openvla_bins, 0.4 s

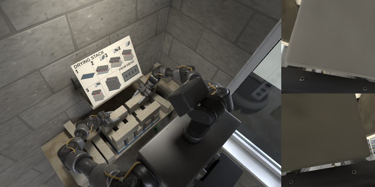R -29 46 1368, -65 76 11, 67 63 -39, 60. L -187 161 1280, 58 -13 80, -68 -63 39, 60. Base. Camera 2068, 5 -56 -83

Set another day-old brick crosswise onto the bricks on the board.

128 136 138 130 128 128 116 129 136 139 129 127 127 116 128 128 128
